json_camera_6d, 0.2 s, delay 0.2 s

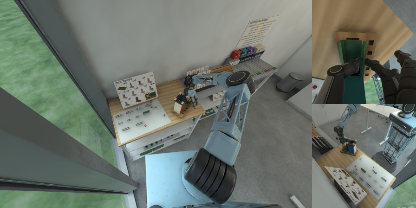R 331 -23 1276, 0 74 68, 79 41 -46, 0, tips 0 -13 174, 30 94 176, 0 9 177, -30 98 175. Camera 1087, 0 -60 -80
{"arm": {"position": [0.331, -0.023, 1.276], "rotation": [0.615, -0.535, 0.580, 0.789, 0.412, -0.456], "gripper": 0.000, "thumb": [0.000, -0.013, 0.174], "index": [0.030, 0.094, 0.176], "middle": [0.000, 0.009, 0.177], "ring": [-0.030, 0.098, 0.175]}}

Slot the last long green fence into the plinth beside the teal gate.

{"arm": {"position": [0.328, -0.018, 1.275], "rotation": [0.615, -0.535, 0.580, 0.789, 0.412, -0.456], "gripper": 0.000, "thumb": [0.000, 0.013, 0.159], "index": [0.030, 0.094, 0.176], "middle": [0.000, -0.033, 0.150], "ring": [-0.030, 0.098, 0.175]}}
